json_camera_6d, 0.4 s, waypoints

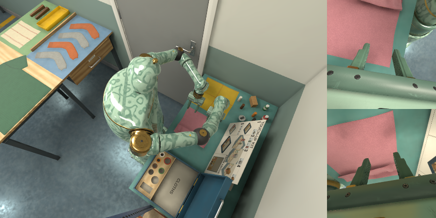R 334 93 1276, -10 62 78, 84 48 -27, 50. L 208 -1 1325, -20 74 64, -84 -47 28, 50. Base. Camera 1288, -6 -44 -90
{"right": {"position": [0.334, 0.093, 1.276], "rotation": [0.538, -0.621, 0.571, 0.837, 0.477, -0.270], "gripper": 0.050}, "left": {"position": [0.208, -0.001, 1.325], "rotation": [-0.509, 0.479, -0.715, -0.837, -0.471, 0.280], "gripper": 0.050}, "base": [0.000, 0.000, 0.000]}

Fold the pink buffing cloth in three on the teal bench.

{"right": {"position": [0.362, 0.080, 1.331], "rotation": [0.545, -0.754, 0.368, 0.838, 0.473, -0.271], "gripper": 0.050}, "left": {"position": [0.227, -0.002, 1.378], "rotation": [-0.548, 0.735, -0.400, -0.837, -0.470, 0.282], "gripper": 0.050}, "base": [0.000, 0.000, 0.000]}
